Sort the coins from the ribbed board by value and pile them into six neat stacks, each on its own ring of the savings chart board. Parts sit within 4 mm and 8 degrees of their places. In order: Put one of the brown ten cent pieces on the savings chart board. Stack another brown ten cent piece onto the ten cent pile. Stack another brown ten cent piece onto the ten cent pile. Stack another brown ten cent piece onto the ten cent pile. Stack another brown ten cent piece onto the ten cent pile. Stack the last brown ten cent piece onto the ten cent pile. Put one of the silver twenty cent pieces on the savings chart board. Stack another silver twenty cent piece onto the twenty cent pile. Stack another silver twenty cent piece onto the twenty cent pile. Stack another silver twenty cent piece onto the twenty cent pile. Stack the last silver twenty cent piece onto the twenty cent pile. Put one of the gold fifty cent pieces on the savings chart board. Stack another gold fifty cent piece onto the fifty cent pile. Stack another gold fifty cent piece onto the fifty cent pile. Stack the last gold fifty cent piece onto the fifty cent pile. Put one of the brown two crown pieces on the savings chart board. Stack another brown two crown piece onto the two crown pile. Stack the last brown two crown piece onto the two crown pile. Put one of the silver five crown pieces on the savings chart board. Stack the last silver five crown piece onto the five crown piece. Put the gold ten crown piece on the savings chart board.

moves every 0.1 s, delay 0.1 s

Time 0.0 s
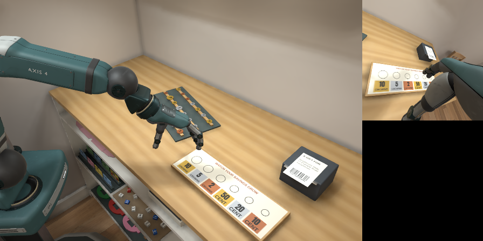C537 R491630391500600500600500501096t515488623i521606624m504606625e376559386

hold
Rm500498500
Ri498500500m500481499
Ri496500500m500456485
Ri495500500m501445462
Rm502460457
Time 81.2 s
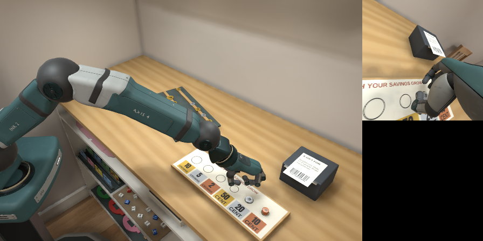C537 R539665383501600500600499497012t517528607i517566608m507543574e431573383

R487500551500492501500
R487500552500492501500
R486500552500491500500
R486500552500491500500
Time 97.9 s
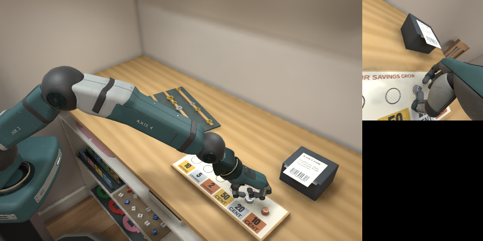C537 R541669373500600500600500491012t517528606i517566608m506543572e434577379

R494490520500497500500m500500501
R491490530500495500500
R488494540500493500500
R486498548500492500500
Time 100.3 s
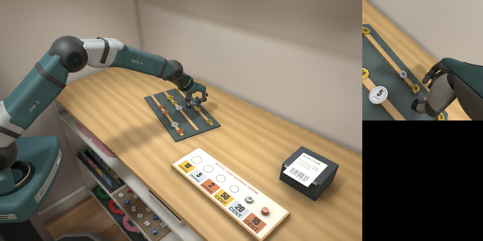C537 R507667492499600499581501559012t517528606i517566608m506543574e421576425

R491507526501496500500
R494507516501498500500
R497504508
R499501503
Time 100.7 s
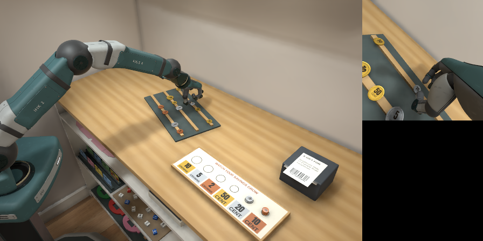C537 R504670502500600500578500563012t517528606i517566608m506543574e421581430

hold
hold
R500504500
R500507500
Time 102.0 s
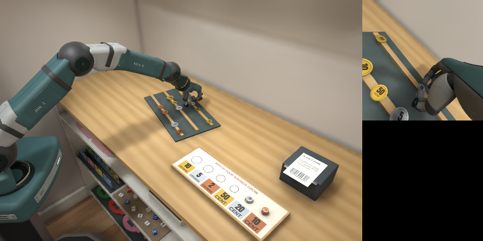C537 R504673502500600500578500562006t518531607i518563608m506543574e422582431

Rt500501498i501497498m500500498
R500500500t501504497i501496497m500500497
R500496500m500500497
R500492499t501506498i501494498m500500497
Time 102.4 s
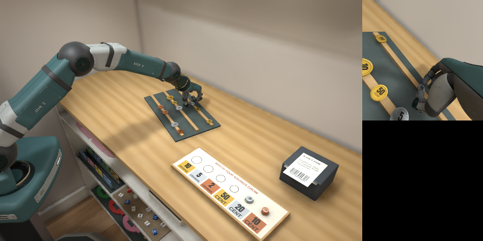C537 R504673502500600500578500562007t518531606i518562608m506543572e422582431

R501488495t500505498m500500497
R503487490500501500500i501493497m500500497
R506486480500503500500m500500497
R509487470500504500500
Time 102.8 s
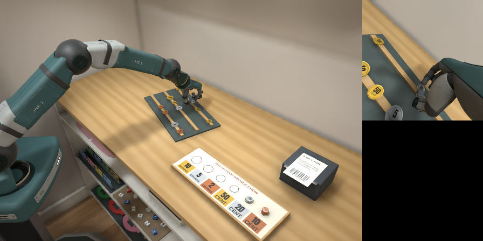C537 R504668500500600500579500562006t518531606i518562608m506543568e421580430

R512492460500506500500m500500497
R515497453500508500500
R516500449500508500500
R516500448499508500500m500501498
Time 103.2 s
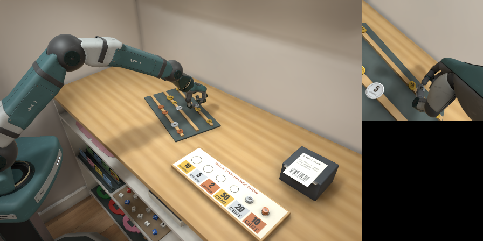C537 R509665484500600500584500555006t518531607i518562608m506543565e421573422

R516500448499509501500
R517500448500509501500
R516500448500509500500
R516499448500509500500
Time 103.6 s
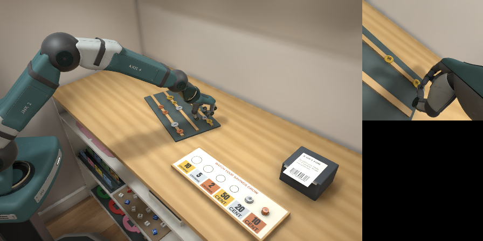C537 R515665463500600500590500543007t518531607i518562608m506544563e422569413

R516500447500509500500
R517500447499509500500
R517499447499509500500
R516499448500509500500
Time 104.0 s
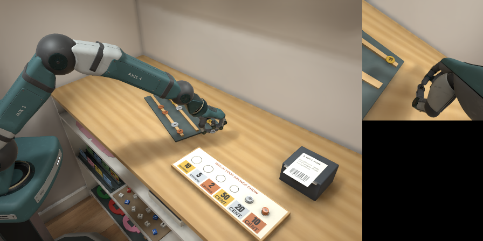C537 R522665440500600500595500530007t518531607i518562608m506544563e423567404

R515500448500509500500
R516500448500509500500
R516500447499509500500
R516500447499509500500
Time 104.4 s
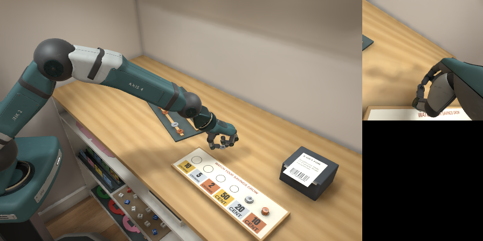C537 R528665419500600500599500517007t518531607i518562608m506544563e426568396

R516500447500509500500
R516500447500509499500
R515502448499508499500
R515503449499508500500
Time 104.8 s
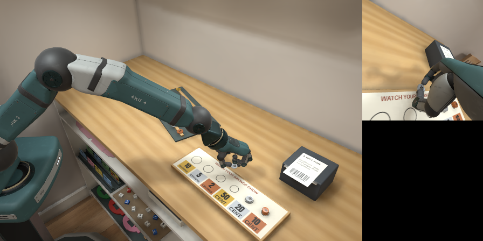C537 R535665397500600500600500504007t518531607i518562608m506544563e429570388

R513504454500507500500
R511504462500506500500
R507504473500504500500
R504504483500502499500
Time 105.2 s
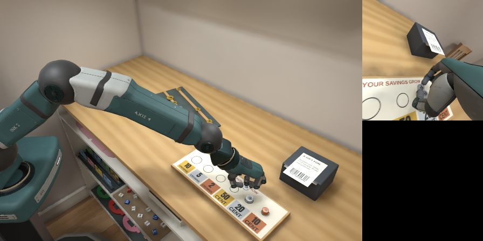C537 R540666378500600500600500493007t518531607i518562608m506544563e432575381

R502503491500501499500
hold
hold
hold
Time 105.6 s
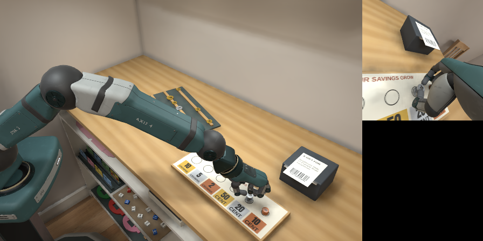C537 R541668373500600500600500491007t518531607i518562608m506544563e433576379

R500503499500500500500
R499507499
R499508499
R499505500t500504498i501495498m500501500
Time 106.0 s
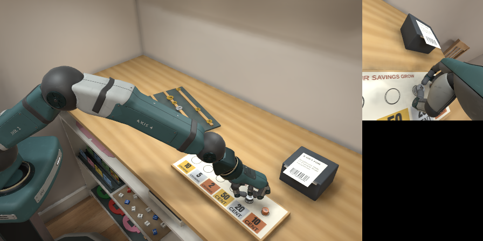C537 R541670373500600500600500491007t518531607i518562608m506544563e434577379

R500502500t500501499i500498499m500501500
Rt500499500i500501500m500499500
Rt500497500i500503500m500499500
hold
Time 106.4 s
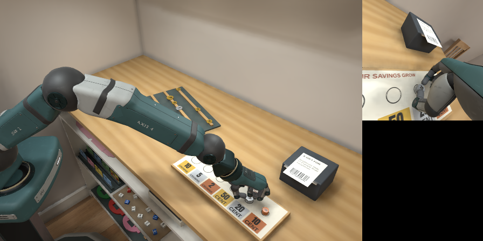C537 R541670373500600500600500491007t518531607i518562608m506544563e434577379

Rt500499500m500500504
Rt499498500i499503500m500500506
R500496500m500501507
R500492501m500500506
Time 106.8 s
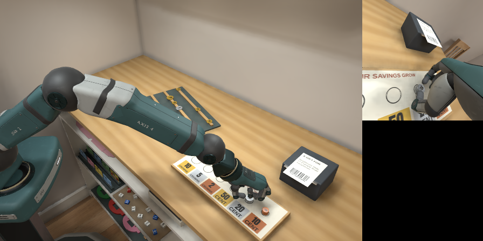C537 R541670373500600500600500491012t517528607i517566608m506544567e434577379

R499491504500499500500m500499505
R497492510500498500500
R495491520500497500500m500500502
R493491530500495500500
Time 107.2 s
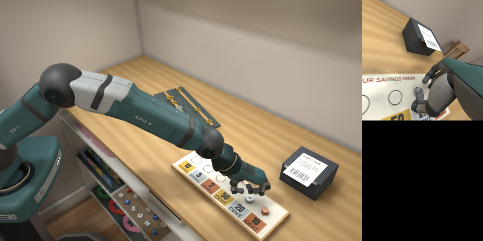C537 R540667376500600500600500493013t517527607i517567608m506543573e433575380

R491495540500494500500
R489499548500492500500
R488500551500492501500
R488499552500492500500
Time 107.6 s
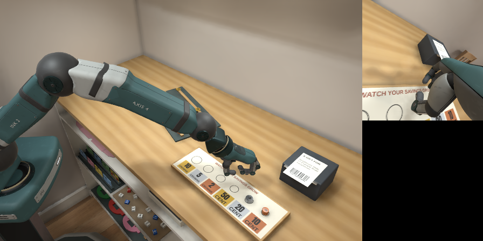C537 R537665394500600500600500503013t517527607i517567608m506544574e430571386

R488500552500491500500
R488500552500491500500
R488500552500491500500
R488500553500491500500
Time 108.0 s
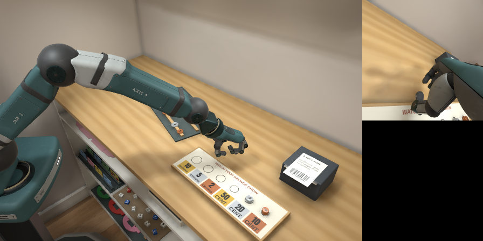C537 R532665415500600500599500516013t517527607i517567608m506544574e428570394

R488500553500492501500
R487500553501492501500
R487500552500491500500
R487500552500491500500
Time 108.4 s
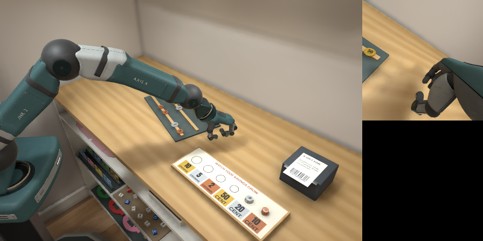C537 R527665438500600500596500529013t517527607i517567608m506544574e426570403

R488503552501492500500
R488506551501492500500
R489508545500493500500
R491507537500494500500
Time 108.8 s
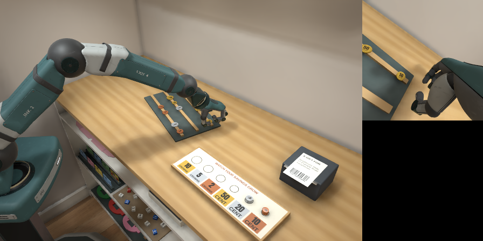C537 R522667459500600500591500541013t517527607i517567608m506544574e426573411

R493507527500496500500
R495507518500497500500
R497504509
R499501503
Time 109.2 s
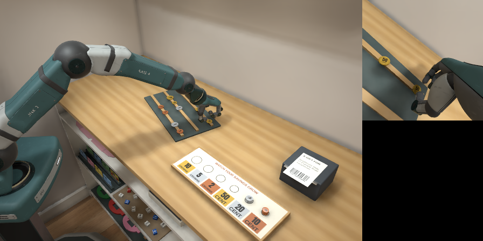C537 R520670469499600499589501546013t517527607i517567608m506544574e426576417

hold
hold
R500504500
R500508500
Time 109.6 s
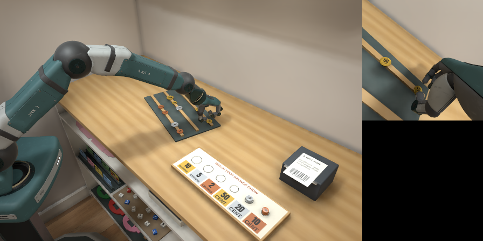C537 R520670469500600500589500546013t517527607i517567608m506544574e426576417

R500508500
R500505500
R500502499
hold
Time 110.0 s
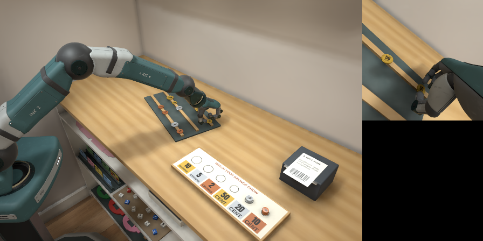C537 R520673469500600500589501546013t517527607i517567608m506544574e427578417

hold
Rt501505500i501494500
hold
Ri501494500
Rt500498499i500499499
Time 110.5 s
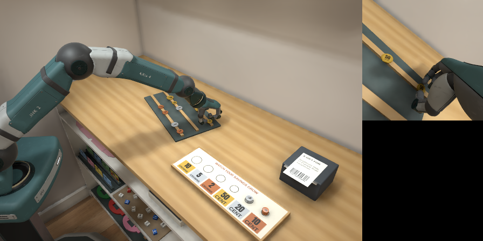C537 R520673469500600500589501546009t518530607i518563609m506544574e427578417

Rt500501498i500497497m500500499
Rt500504498i501495497m500500497
R500499500t500505498i501495498
R500496500m500500497
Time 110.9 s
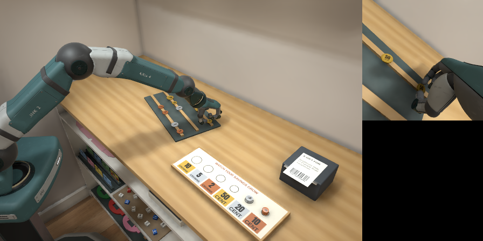C537 R520673469500600500589501546009t518529606i518562607m506544573e427578417

R500492500t501506497i501493497m500500497
R501489496500501500500i501493497m500500497
R502487490500502500500m500500497
R503486480500503500500
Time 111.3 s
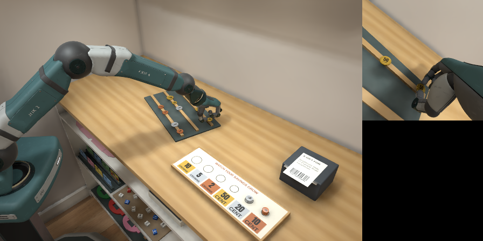C537 R520670469500600500589500545008t518530607i518563608m506544569e426576417

R504487469500505500500t500505497m500500497
R506493459500507500500
R508497452500508500500m500500497
R509499449500508500500
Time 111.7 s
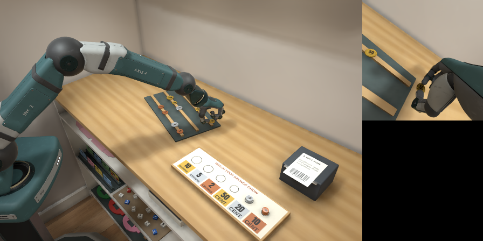C537 R522665456500600500592500539008t518530607i518563608m506544565e425571411

R508500448500508500500
R508500448500508500500m500501499
R509500448500509500500
R509500448500509500500
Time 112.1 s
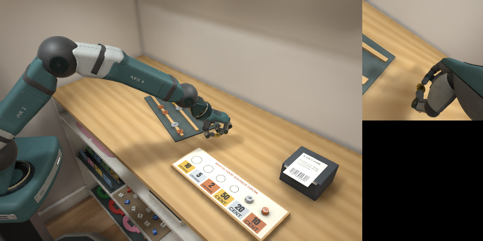C537 R525665435500600500596500527009t518530607i518563608m506544563e424568402

R509500447499509500500
R508500447499508500500
R508500448500509500500
R508503448500509500500
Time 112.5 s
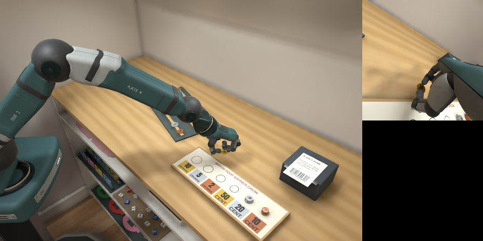C537 R528665413500600500599500514009t518530607i518563608m506545563e425567394

R508506448499508500500
R508508454499507500500
R506507462500506500500
R504507473500505500500
